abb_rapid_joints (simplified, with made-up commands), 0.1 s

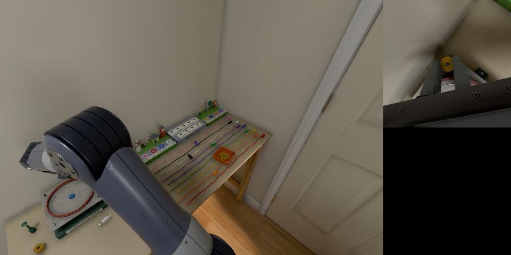R joints -23 41 74 -30 53 73, 615 139 872, 39 -27 -88, -57 -82 0, 21. Torso joints 390. Base. Camera 5 97 1428, 59 -52 -62, -66 -75 0
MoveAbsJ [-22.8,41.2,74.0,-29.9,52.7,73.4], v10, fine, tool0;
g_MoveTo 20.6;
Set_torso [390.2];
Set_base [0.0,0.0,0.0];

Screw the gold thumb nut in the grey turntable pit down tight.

MoveAbsJ [-24.3,46.7,64.7,-30.3,66.6,92.6], v400, fine, tool0;
g_MoveTo 15.3;
Set_base [-0.1,0.1,0.0];
